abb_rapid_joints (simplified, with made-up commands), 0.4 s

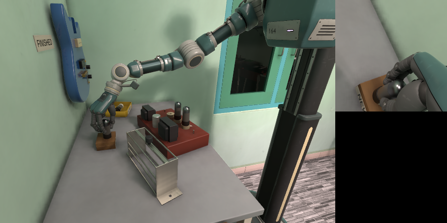R joints 53 10 -36 36 56 -51 -39, 721 -80 880, 1 -1 -100, 75 66 0, 21, tips 15 27 124, 24 62 126, 6 65 125, -10 41 57, -22 42 51. Torso joints 828. Base. Camera 621 573 1220, -20 -89 -40, -98 22 0
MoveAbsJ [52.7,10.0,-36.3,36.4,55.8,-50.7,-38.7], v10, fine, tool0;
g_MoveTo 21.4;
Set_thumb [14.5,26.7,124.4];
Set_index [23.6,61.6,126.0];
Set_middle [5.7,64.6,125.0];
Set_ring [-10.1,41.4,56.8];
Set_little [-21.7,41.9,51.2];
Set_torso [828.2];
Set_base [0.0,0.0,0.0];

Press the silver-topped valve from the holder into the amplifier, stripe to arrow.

MoveAbsJ [51.0,14.8,-38.5,49.3,53.3,-55.3,-27.8], v150, fine, tool0;
g_MoveTo 6.1;
Set_thumb [17.6,50.7,116.4];
Set_index [21.7,47.5,121.0];
Set_middle [5.7,53.7,121.0];
Set_ring [-10.2,43.6,55.6];
Set_little [-21.4,41.9,50.7];
Set_base [-0.1,-0.1,0.0];
